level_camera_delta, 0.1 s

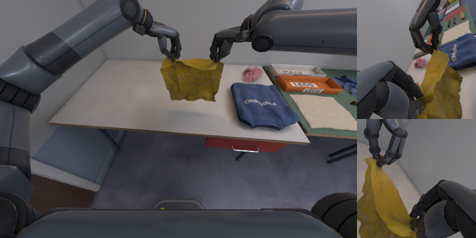R 150 232 485, -10 98 19, -48 -21 85, 0, tips 17 46 121, 24 58 125, 6 58 124, -13 52 121. L -23 231 498, 18 98 10, -85 20 -48, 0, tips 18 -44 120, 25 -59 125, 6 -57 124, -13 -52 121. Base. Head 0 52. Camera 1358, 0 78 62, 100 0 0

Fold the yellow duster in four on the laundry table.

Rt505527484i498478490m500489495r500500500 L500500500t504474486i498523490m500510496r500500500 E501500
